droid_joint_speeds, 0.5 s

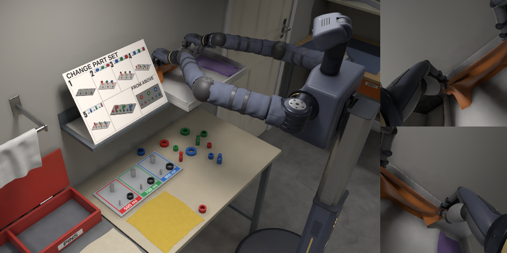R joints 78 17 -69 67 20 -57 56, 800 -87 480, 50 -2 -86, 87 3 50, 0, tips 15 41 124, 21 51 126, 3 48 126, -12 47 122, -28 49 109. L joints 96 22 -102 66 38 -39 68, 809 110 479, 50 -2 -87, -86 11 -50, 0, tips 14 -43 124, 22 -53 126, 2 -51 126, -13 -47 122, -28 -49 109. Torso joints 899. Base. Camera -308 1377 1431, 46 -64 -62, -79 -61 4

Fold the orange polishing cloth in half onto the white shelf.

[-0.12, 0.12, -0.01, 0.32, -0.12, -0.13, 0.14, 1.00, 0.000, 0.000, 0.000, 0.000, 0.000, 0.000, 0.000, 0.000, 0.000, 0.000, 0.000, 0.000, 0.000, 0.000, 0.000, -0.03, 0.14, -0.02, 0.33, -0.23, -0.13, 0.24, 1.00, 0.000, 0.000, 0.000, 0.000, 0.000, 0.000, 0.000, 0.000, 0.000, 0.000, 0.000, 0.000, 0.000, 0.000, 0.000, 0.001, 0.000, 0.000, 0.000]
